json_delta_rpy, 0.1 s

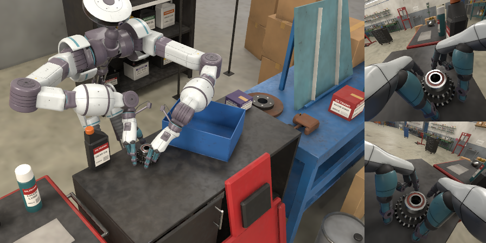R 627 -230 25, 23 17 -96, 55 -83 -1, 79, tips 24 -11 153, 21 123 154, 9 54 92. L 695 -194 26, -28 -10 -95, -35 94 0, 80, tips 25 12 153, 21 -123 155, 9 -54 91. Camera 1730 -1017 1217, -58 56 -60, 68 74 3

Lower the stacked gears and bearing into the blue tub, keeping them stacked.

{"right": {"grip": 0.64, "thumb": {"thumb_x": -0.7, "thumb_y": 1.0, "thumb_z": -0.1}}, "left": {"grip": 0.63}}
